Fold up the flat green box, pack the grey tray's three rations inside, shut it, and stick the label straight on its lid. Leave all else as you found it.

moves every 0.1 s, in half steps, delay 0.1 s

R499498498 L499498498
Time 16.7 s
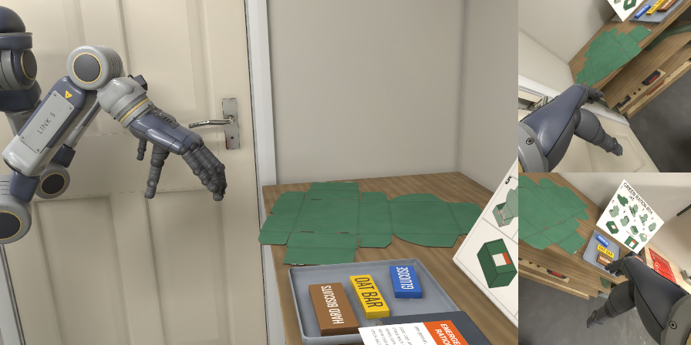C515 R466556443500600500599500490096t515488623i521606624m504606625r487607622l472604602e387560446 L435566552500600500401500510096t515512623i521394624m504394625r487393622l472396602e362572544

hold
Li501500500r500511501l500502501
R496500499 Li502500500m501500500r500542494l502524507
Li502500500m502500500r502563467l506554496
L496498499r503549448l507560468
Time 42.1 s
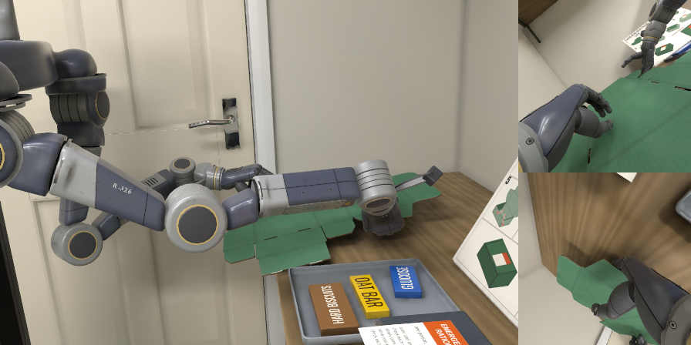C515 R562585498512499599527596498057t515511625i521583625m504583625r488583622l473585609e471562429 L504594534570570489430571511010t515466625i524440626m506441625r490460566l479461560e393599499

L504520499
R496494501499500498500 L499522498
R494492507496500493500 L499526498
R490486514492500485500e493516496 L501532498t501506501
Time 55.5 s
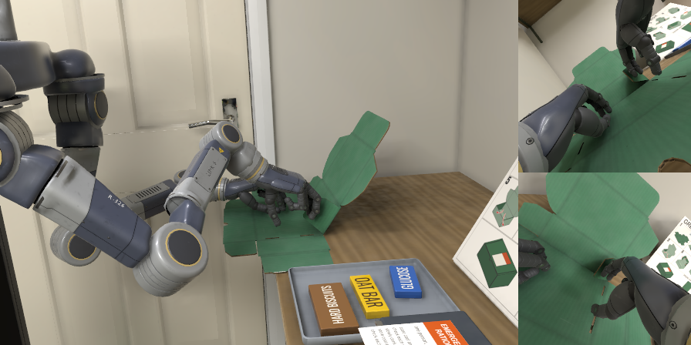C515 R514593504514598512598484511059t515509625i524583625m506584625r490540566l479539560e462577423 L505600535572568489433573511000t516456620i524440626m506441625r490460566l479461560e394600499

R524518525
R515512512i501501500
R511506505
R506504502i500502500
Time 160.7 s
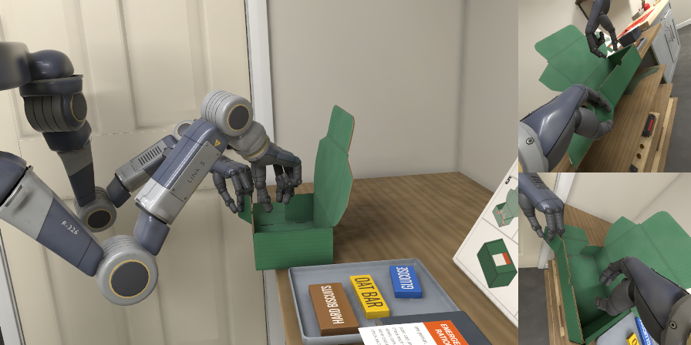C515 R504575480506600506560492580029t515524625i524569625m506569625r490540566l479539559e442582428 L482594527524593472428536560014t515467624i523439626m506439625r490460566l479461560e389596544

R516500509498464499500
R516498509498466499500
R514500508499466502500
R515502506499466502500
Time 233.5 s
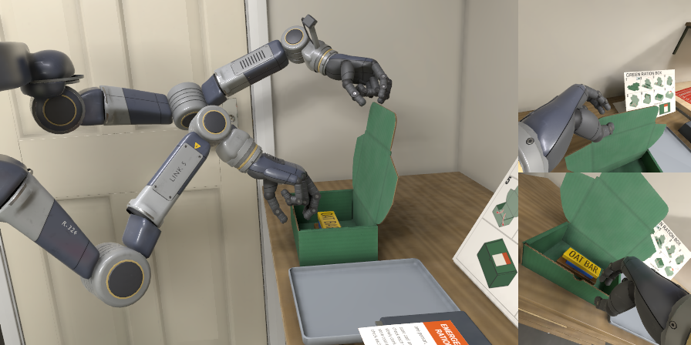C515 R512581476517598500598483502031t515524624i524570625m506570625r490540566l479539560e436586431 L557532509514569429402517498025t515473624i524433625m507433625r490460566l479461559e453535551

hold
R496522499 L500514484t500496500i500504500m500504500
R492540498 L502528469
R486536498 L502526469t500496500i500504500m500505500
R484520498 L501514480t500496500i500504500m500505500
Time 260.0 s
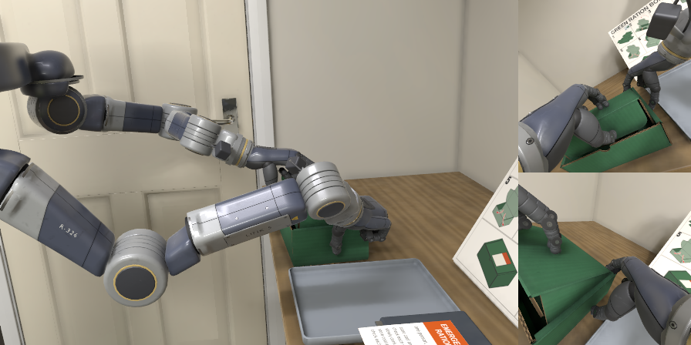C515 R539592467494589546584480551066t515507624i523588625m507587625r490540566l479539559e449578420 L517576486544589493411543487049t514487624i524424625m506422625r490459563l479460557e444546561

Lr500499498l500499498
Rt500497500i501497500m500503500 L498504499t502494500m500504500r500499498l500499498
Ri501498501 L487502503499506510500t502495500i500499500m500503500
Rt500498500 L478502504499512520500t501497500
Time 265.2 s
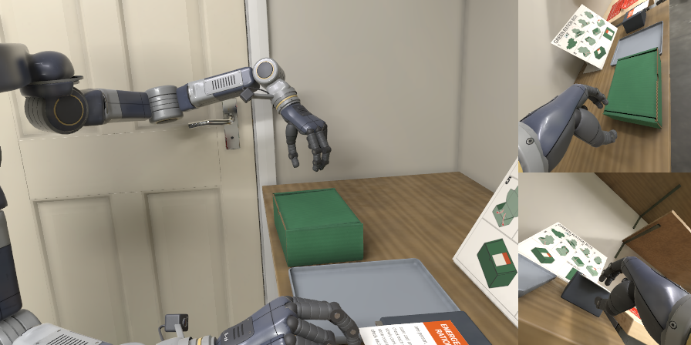C515 R518585373588547508547412504030t515524624i524570626m507569625r490541566l479539560e401602408 L524570527504600495434506575055t515488624i524418625m506418626r490459566l479461560e434536573

hold
L496498499
hold
hold
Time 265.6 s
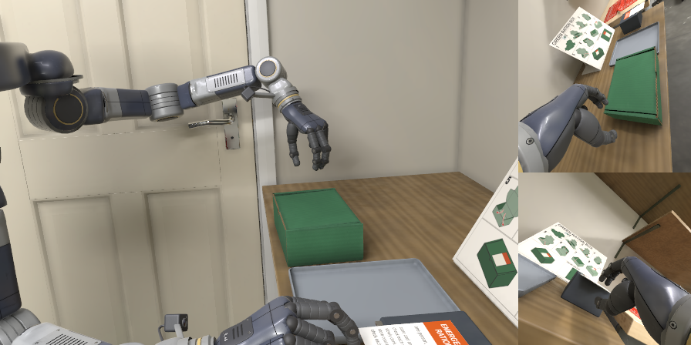C515 R518585373588547509547412504030t515524624i524570626m507569625r490541566l479539560e401602408 L524569527504600496436506576055t515488624i524418625m506418626r490459566l479461560e435535573

hold
R499500498 L498500501
hold
R498500499
L498498499
hold
R506498500t500506500i500494500m500495500 Lt500491500i500508500m500509500
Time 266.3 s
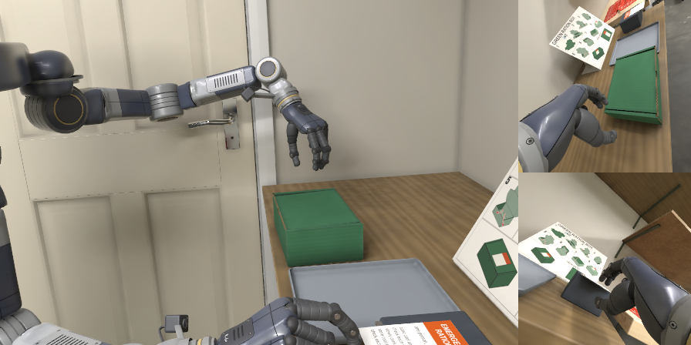C515 R518585373588547509547412504030t515524624i524570626m507569625r490541566l479539560e401602408 L524569527504600496435506576055t515488624i524418625m506418626r490459566l479461560e435535573

R522498502498502499500 Lt500497500i500501500m500501500
R532498503t500505500i500494500m500495500 Lt501489499i500505500m500505499r500500499l500500498
R534498503500502500500t500504500i500494500m500495500 Lt500496500i500505500m500506500r500500501l500501500
R531496502t500504500i500494500m500495500 Lt500497500i500505500m500505500r500500501
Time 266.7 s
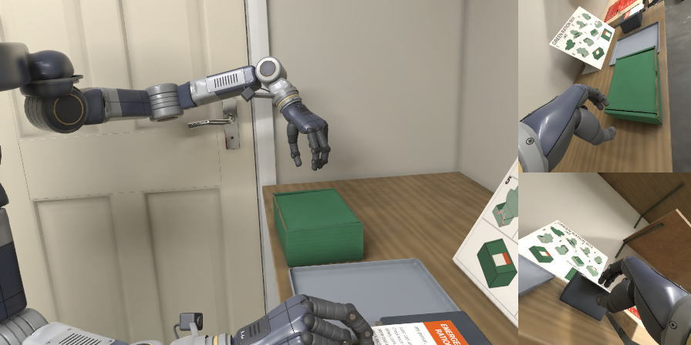C515 R523585373588547507547412504018t515530624i524563626m507564625r490541566l479539560e404602407 L524569527504600496435506576041t515479624i524423625m506423625r490459565l479461559e435535573

R524496504501502498500t500504500i500494500m500495500 Lt500498500i500505500m500505500l500500501
R514498502t500505500i500494500m500495500 Lt500494499m500503499r500500499l500499500
Rt500505500i500497500m500495500 Lt501484496i499508498m500507497r500500497l501499498
Rt500505500i499500499m500495500 Lt500499500i500502500m500501500r500501500l501500500
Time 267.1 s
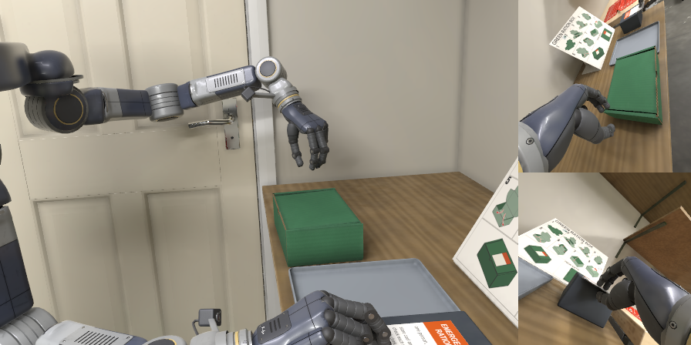C515 R528584374588547507547412503006t515535625i524556626m507557625r490541566l479539560e407601406 L524569527504600496435506576029t515474624i524430625m506430625r490459566l478461559e435535573

Rt500505500m500499500 Lt500495499i500505499m500504499r500500499l500500499
Rt500505500 Lt499508502i501497501m500498502r500500501l500500501
Rt500504498i500497499m499495498
Rt501513495i499492498m499490496r500500498l500500498
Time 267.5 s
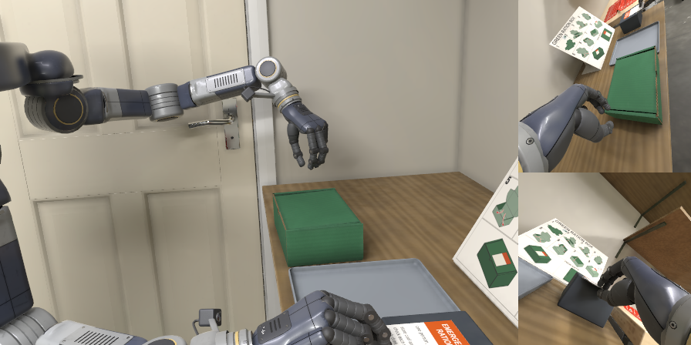C515 R528584374588547506547412503002t515540625i523557625m507557626r490541566l479539560e408601406 L524569527504600496435506576025t515472623i524432625m506432625r490460565l479461559e435535573

Rt503521490i498488496m499485493r500500497l501500497 Li500499500m500499500
Rt503522490i497488495m499484492
R498504499499500502500t503520491i497488495r500500497l501501497
Rt502519491r500500497
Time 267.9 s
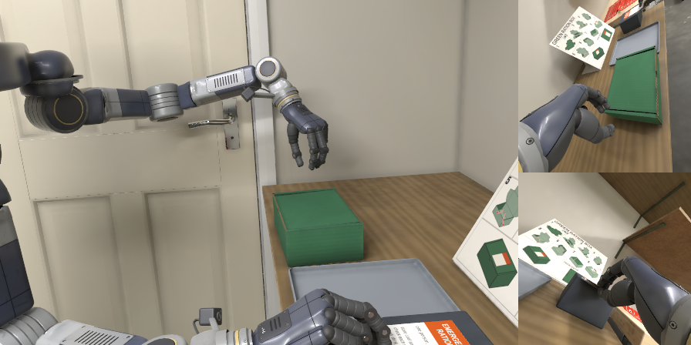C515 R528584374589546506546411503000t516543623i523555625m509556626r490540563l479539557e408601406 L524569527504600496435506576031t515476624i524430625m506431625r490460566l479461560e435535573

Rr500500497l500500498
R494502500r500500497l500500498
R484496500
R476486498r500501497l500501498
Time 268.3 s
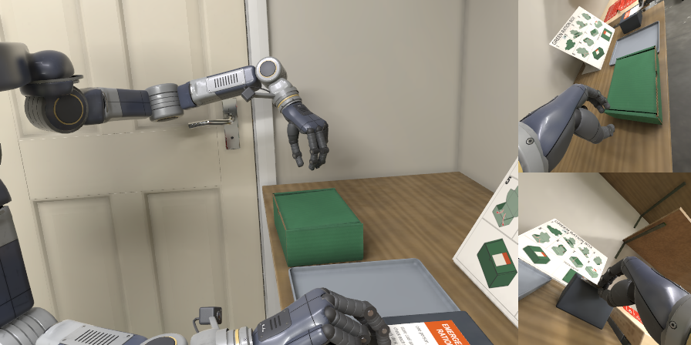C515 R528583374588546506546411503000t515543623i523555625m509556626r490540559l479540554e408601406 L524570527504600496435506576031t515476624i524430625m506430625r490460566l479461560e435535573

R468472497
R471458500
R478446506500500500500r499501499l500501498
R482440522
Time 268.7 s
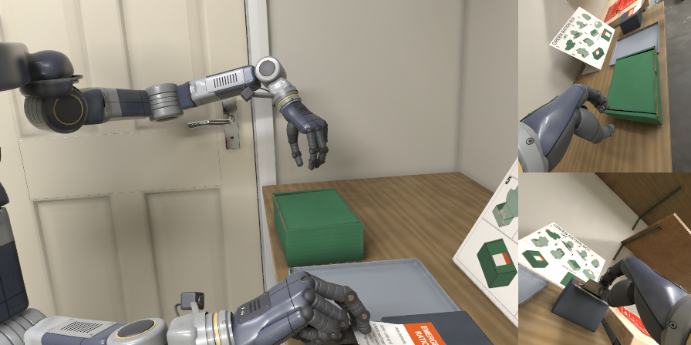C515 R522576374588547506547412503000t515544623i522554625m509554625r490541557l479541552e405602407 L523569527504600496436506576031t515476624i524430625m506430625r490460566l479461560e434535573

R484436545
R486440567t503519491i499490496r500501499
R489454580
R494472590
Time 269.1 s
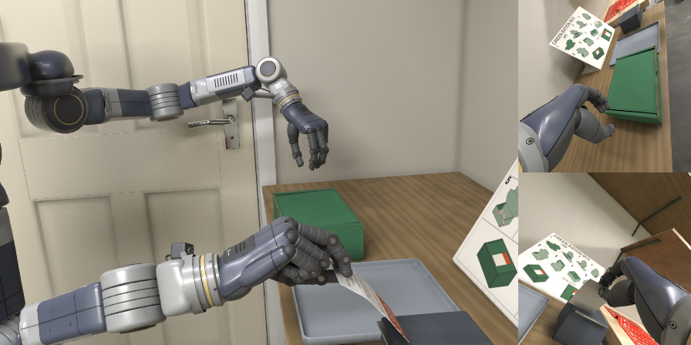C515 R519564385588547506547412503000t515544623i523553625m509553625r490542556l478542551e403602408 L524569527504600496436506576031t515476624i524430625m506430625r490460566l479461560e435535573

R501488596498498499500
R504496601498498501500
R504500601
R502498600498500499500
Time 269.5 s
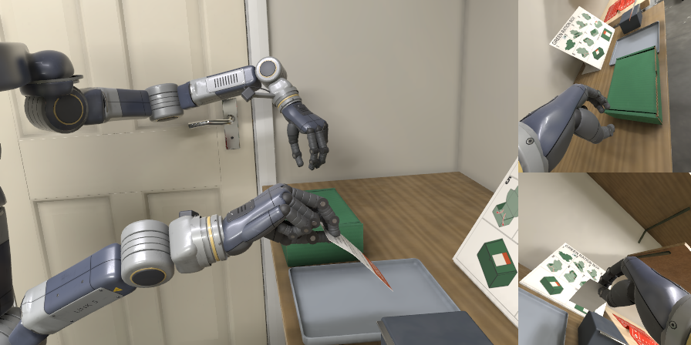C515 R519561407588548506548412505000t515544623i523553625m509553625r490543556l478542551e398602409 L524569527504600496435506576031t515476624i524430625m506430625r490460566l479461560e435535573

R501498602498498499500i498491496m496487492
R502498600
R504498599498500501500
R504498601498500501500
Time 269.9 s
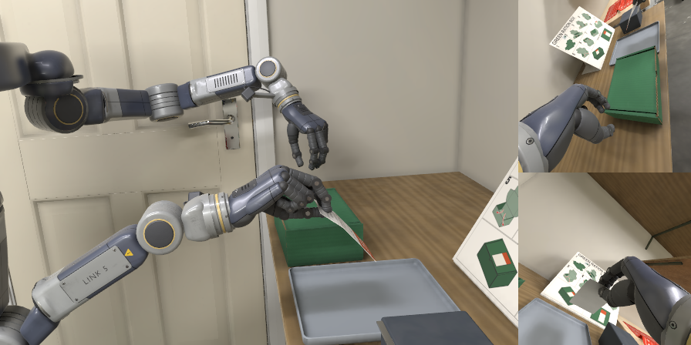C515 R520561433587548506548412507000t515544623i523554625m506553625r490543556l478542551e399602411 L524569527504600496435506576031t515476624i524430625m506430625r490460566l479461560e435535573

R502498600t504519492i498490496m499488494
R502500598
R504498599498500501500
R504498601498498501500e529490545
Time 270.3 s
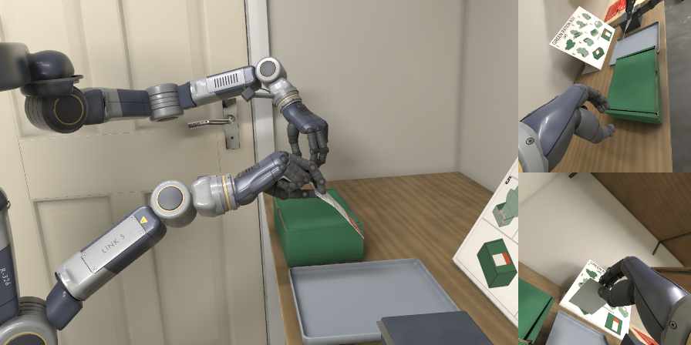C515 R521561452587549506548413507000t516543623i523554625m505553625r490543556l478542551e403601416 L524569528504600496435506576031t515476624i524430625m506430625r490460566l479461560e435535573

R502498600
R502498600498498499500
R502498598498500501500
R502498598t502519491i498489495m500490494
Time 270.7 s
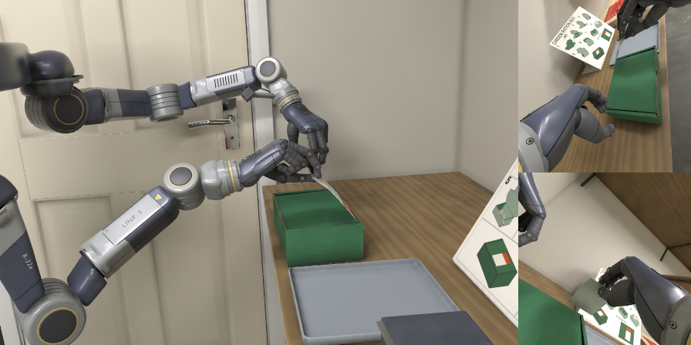C515 R521561475587549506549413509000t516543623i523554625m505553625r490543556l478542551e409599426 L524569528504600496435506576031t515476624i524430625m506430625r490460566l479461560e435535573

R502498598498498499500
R502498577498498499500
R499498533
R496498505
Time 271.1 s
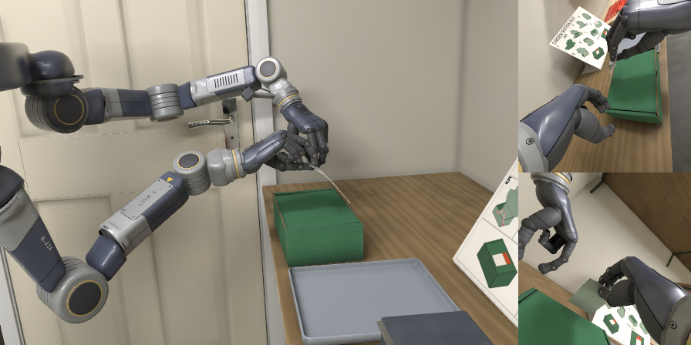C515 R522561494587550505549413511000t516543623i524553625m506553625r490543556l478542551e415594436 L524570528504600496435506576031t515476624i524430625m506430625r490460566l479461560e435535573

hold
hold
hold
R495518496499500502500
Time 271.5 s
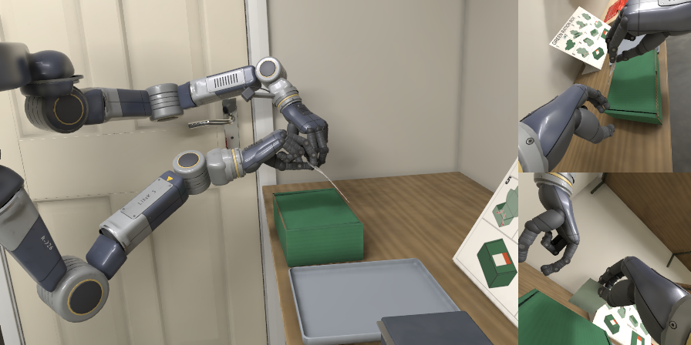C515 R522561494587550505549413511000t516543623i524553625m506553625r490543556l478542551e416594436 L524569527504600496436506576031t515476624i524430625m506430625r490460566l479461560e435535573

R488538497501500504500
R480540497500500508500t501518492
R476532498499500510500
R476530498499502510500
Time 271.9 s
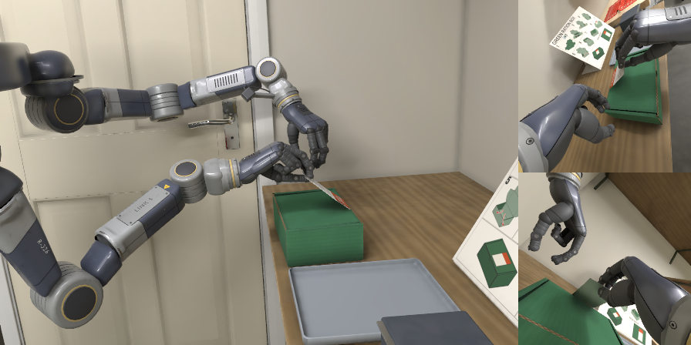C515 R519568493584554505553416511000t516543623i524553625m506553625r490543556l478542551e413595434 L524569528504600496435506576031t515476624i524430625m506430625r490460566l479461560e435535573

R478532496499502510500
R482532497499500510500
R485530496499500510500
R490518497
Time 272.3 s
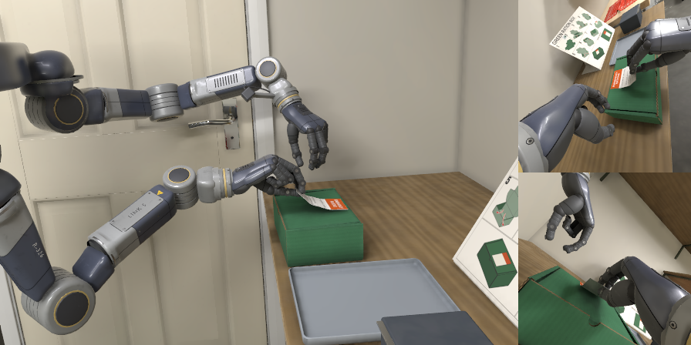C515 R515576493580560504559420511000t516543623i524553625m506553625r490543556l478542551e411597432 L524569528504600496435506576031t515476624i524430625m506430625r490460566l479461560e435535573

R494506498
hold
hold
hold
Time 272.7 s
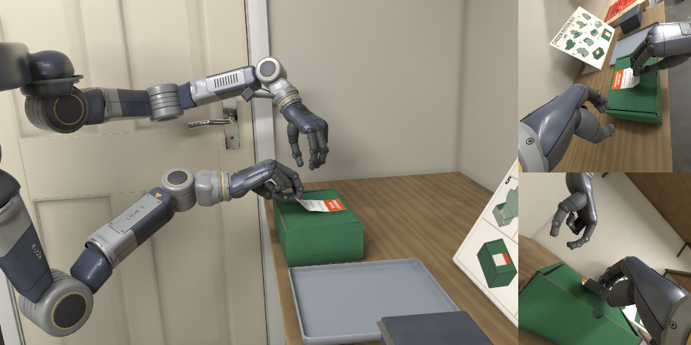C515 R514577493579561504561421511000t516543623i524553625m506553625r490543556l478542551e410597432 L524569528504600496435506576031t515476624i524430625m506430625r490460566l479461560e435535573

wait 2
R499496496t500518492i497489495
hold
R499498498
hold
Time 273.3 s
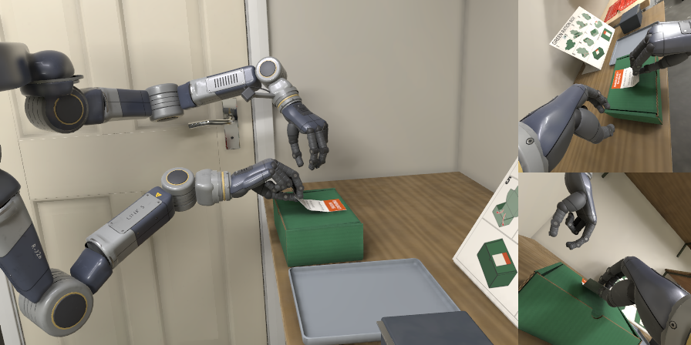C515 R514577493579561504561421511000t515543623i524553625m506553625r490543556l478542551e410597432 L524569528504600496435506576031t515476624i524430625m506430625r490460566l479461560e435535573

hold
R493498504
R490498508500502500500
hold
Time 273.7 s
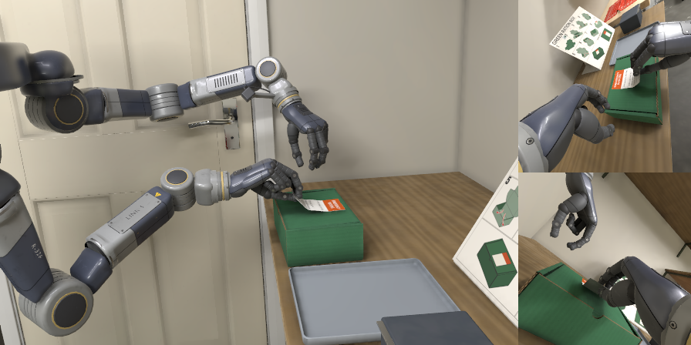C515 R513577494579561504561421511000t515543623i524553625m506553625r490543556l478542551e410597432 L524569528504600496435506576031t515476624i524430625m506430625r490460566l479461560e435535573

hold
Rt500518492i497488494
hold
R498498499 L498498491
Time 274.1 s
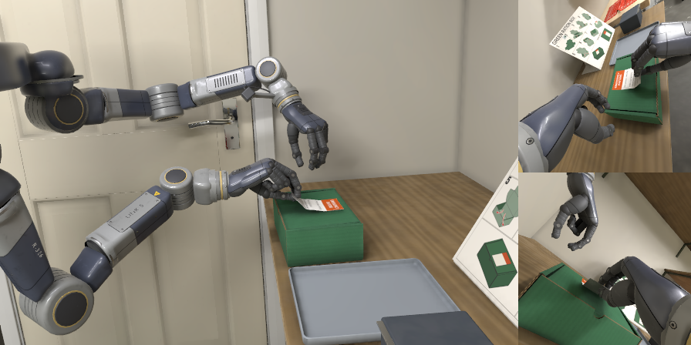C515 R513577494579561503561421511000t515543623i523553624m506553625r490543556l478542551e410597432 L524569528504600496435506576031t515476624i524430625m506430625r490460566l479461560e435535573

L506504454504502501500
L515508415506504502500
L520510396506506500500
L520510396506506500500e549490449
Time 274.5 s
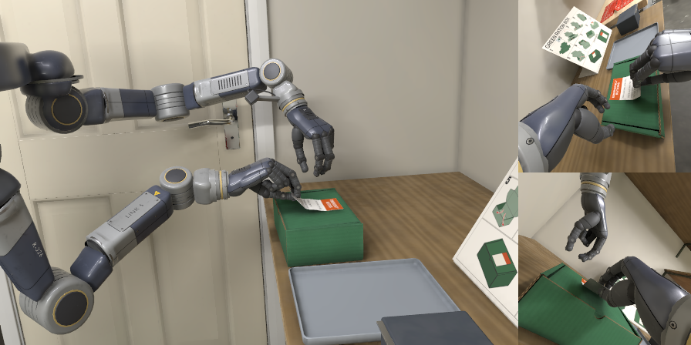C515 R513577494579561503561421511000t515543623i523553624m506553625r490543556l478542551e410597432 L527571513503600499438503578031t515476624i524430625m506430625r490460566l479461560e442535566

L516512403504506499500e545488450
L515516415504504499500
L509532442
L502544471
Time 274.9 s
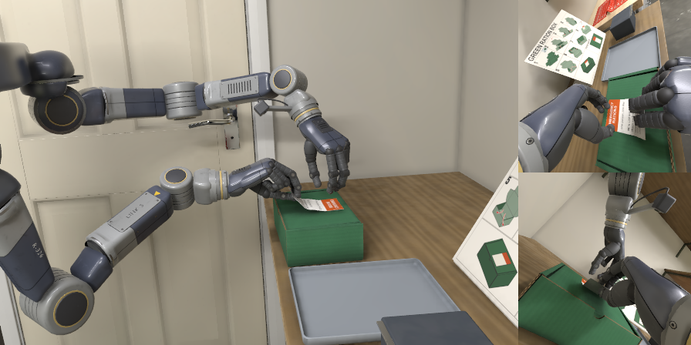C515 R513577494579561503561421511000t515543623i523553624m506553625r490543556l478542551e410597432 L531575496503600502440500580031t515476624i524430625m506430625r490460566l479461560e449533558

L498542491
L497530497
L498516499
Rt499517492i497487494m500491495 L498516499
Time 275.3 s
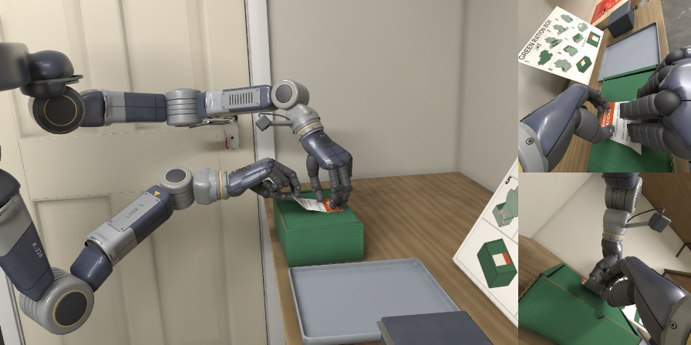C515 R513577494579561503561421511000t515543623i523553624m505553625r490543556l478542551e410597433 L531581494503600502440501580030t514476624i524431625m506431625r490460566l479461560e450537556

Lm500499501
Lt501500501
Rt499514495i499490496m499493497 Lm500498501
Rt500505499i500497499m500498499
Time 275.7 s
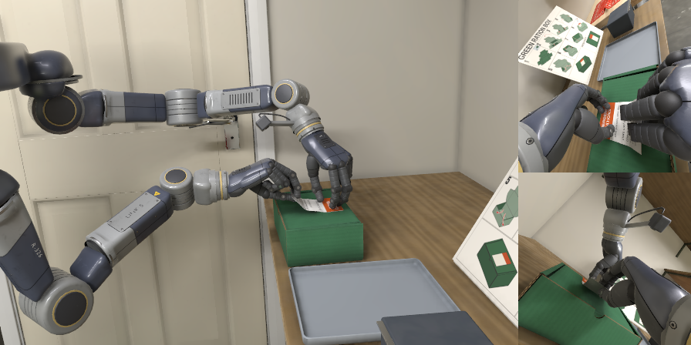C515 R513577494579561503561421511000t515543623i522553624m506552625r490543556l478542551e410597433 L531581494503600502440500580031t514476624i524431625m506431625r490460566l479461560e450537555

Rt500499500i500501500m500501500
Rt500498500i500502500m500502500
Rt500497499i500504500m500504500 Lm501497501
Rt500497499i500505500m500505500 Lt502499501
